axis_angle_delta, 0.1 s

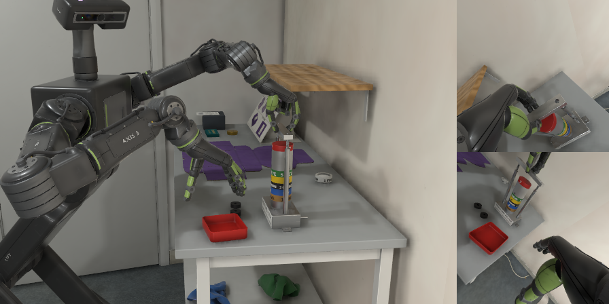R 411 -241 174, 1 1 -100, 85 52 1, 96, tips 15 -12 123, 21 106 124, 4 106 125, -13 107 122, -28 104 102. L 554 46 265, 4 1 -100, -97 -26 -4, 19, tips 15 -29 124, 24 -63 126, 6 -63 125, -10 -41 57, -22 -41 52. Base. Camera 598 -1274 558, -14 95 -27, 99 15 0

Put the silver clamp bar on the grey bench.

right position: 0.0 0.0 0.0; thumb: 0.0 0.0 0.0; ring: 0.0 0.0 0.0
left position: -0.2 0.0 0.5; gripper: 0.4; thumb: 0.2 -2.1 -0.7; index: -0.2 1.2 -0.4; middle: -0.1 0.9 -0.4; ring: -0.1 -0.2 -0.1; little: 0.0 -0.1 -0.1
base: 0.0 0.0 0.0
